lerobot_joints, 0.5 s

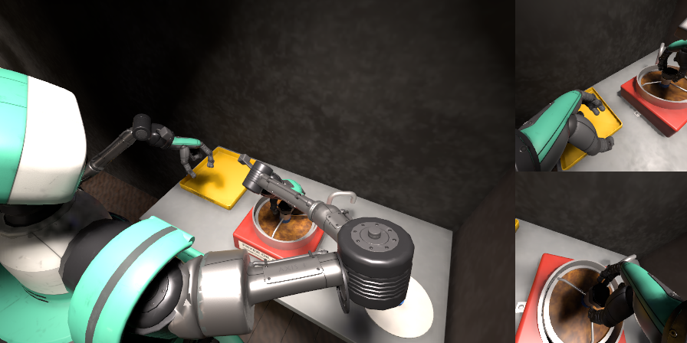R joints 106 59 -118 126 48 -78 104, 452 -221 158, 1 1 -100, 88 -48 0, 54, tips 15 12 124, 24 81 125, 7 81 125, -10 41 66, -21 39 60. L joints 27 36 -25 126 49 -80 40, 429 71 205, -12 -39 -91, -96 26 1, 52, tips 15 -13 124, 24 -80 125, 6 -80 125, -10 -40 66, -22 -39 60. Torso joints 324. Base. Camera -40 -416 804, 63 37 -69, 49 -87 -2
{"right_j1.pos": 106.2, "right_j2.pos": 59.2, "right_j3.pos": -117.9, "right_j4.pos": 125.7, "right_j5.pos": 48.0, "right_j6.pos": -78.2, "right_j7.pos": 104.4, "right_grip.pos": 56, "right_thumb_x.pos": 15.3, "right_thumb_y.pos": 12.3, "right_thumb_z.pos": 124.3, "right_index_x.pos": 24.2, "right_index_y.pos": 81.4, "right_index_z.pos": 125.4, "right_middle_x.pos": 6.6, "right_middle_y.pos": 81.3, "right_middle_z.pos": 125.5, "right_ring_x.pos": -9.9, "right_ring_y.pos": 40.5, "right_ring_z.pos": 66.0, "right_little_x.pos": -21.1, "right_little_y.pos": 38.8, "right_little_z.pos": 59.9, "left_j1.pos": 26.6, "left_j2.pos": 36.4, "left_j3.pos": -24.8, "left_j4.pos": 126.2, "left_j5.pos": 49.4, "left_j6.pos": -80.4, "left_j7.pos": 40.5, "left_grip.pos": 54, "left_thumb_x.pos": 15.1, "left_thumb_y.pos": -13.4, "left_thumb_z.pos": 124.3, "left_index_x.pos": 23.7, "left_index_y.pos": -80.0, "left_index_z.pos": 125.3, "left_middle_x.pos": 5.9, "left_middle_y.pos": -80.1, "left_middle_z.pos": 125.3, "left_ring_x.pos": -9.8, "left_ring_y.pos": -40.0, "left_ring_z.pos": 65.9, "left_little_x.pos": -21.5, "left_little_y.pos": -38.8, "left_little_z.pos": 59.8, "t1.pos": 323.7, "forward.pos": 0.0, "left.pos": 0.0, "turn_left.pos": 0.0}

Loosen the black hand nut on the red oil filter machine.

{"right_j1.pos": 98.5, "right_j2.pos": 40.7, "right_j3.pos": -108.7, "right_j4.pos": 105.6, "right_j5.pos": 71.1, "right_j6.pos": -106.3, "right_j7.pos": 149.1, "right_grip.pos": 47, "right_thumb_x.pos": 15.3, "right_thumb_y.pos": 18.8, "right_thumb_z.pos": 124.3, "right_index_x.pos": 24.2, "right_index_y.pos": 74.4, "right_index_z.pos": 125.4, "right_middle_x.pos": 6.6, "right_middle_y.pos": 74.3, "right_middle_z.pos": 125.5, "right_ring_x.pos": -9.9, "right_ring_y.pos": 40.8, "right_ring_z.pos": 65.7, "right_little_x.pos": -20.9, "right_little_y.pos": 38.7, "right_little_z.pos": 60.0, "left_j1.pos": 26.4, "left_j2.pos": 36.4, "left_j3.pos": -24.9, "left_j4.pos": 126.0, "left_j5.pos": 49.3, "left_j6.pos": -80.1, "left_j7.pos": 40.4, "left_grip.pos": 54, "left_thumb_x.pos": 15.2, "left_thumb_y.pos": -13.1, "left_thumb_z.pos": 124.3, "left_index_x.pos": 23.7, "left_index_y.pos": -79.3, "left_index_z.pos": 125.2, "left_middle_x.pos": 5.8, "left_middle_y.pos": -80.3, "left_middle_z.pos": 125.4, "left_ring_x.pos": -10.7, "left_ring_y.pos": -40.1, "left_ring_z.pos": 66.1, "left_little_x.pos": -21.3, "left_little_y.pos": -38.8, "left_little_z.pos": 59.9, "t1.pos": 325.3, "forward.pos": -0.1, "left.pos": 0.0, "turn_left.pos": 0.0}
